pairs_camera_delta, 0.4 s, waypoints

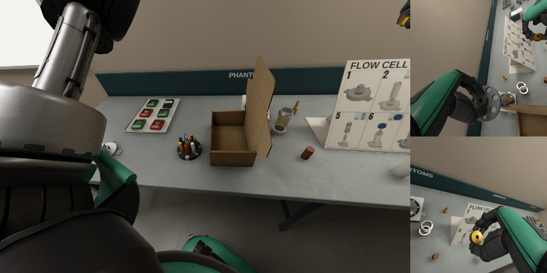R 360 -207 234, 7 69 72, 62 -60 51, 22, tips 16 28 124, 24 65 125, 7 65 125, -10 43 55, -22 42 50. L 125 -382 287, 8 69 72, -90 37 -25, 17, tips 15 -30 124, 24 -63 125, 6 -62 125, -10 -43 56, -22 -42 51. Base. Head 33 40. Camera 1293, -7 -69 -72

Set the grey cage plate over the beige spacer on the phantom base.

R: position x=+0 y=+1 z=-1 rotation rx=+0.1 ry=-0.1 rz=+0.1 grip=-15 thumb thumb_x=+2 thumb_y=+16 thumb_z=-4 index index_x=-1 index_y=-8 index_z=-2 middle middle_x=-1 middle_y=-7 middle_z=-3 ring ring_x=+0 ring_y=+0 ring_z=+0 little little_x=+1 little_y=-1 little_z=+1 | L: position x=+0 y=+0 z=-1 grip=-14 thumb thumb_x=+2 thumb_y=-16 thumb_z=-5 index index_x=-1 index_y=+9 index_z=-3 middle middle_x=+0 middle_y=+8 middle_z=-3 ring ring_x=+0 ring_y=+0 ring_z=+0 little little_x=+1 little_y=+1 little_z=+0 | base forward=-44 left=+84 turn_left=+4.8 | head pan=-0.6 tilt=+0.0
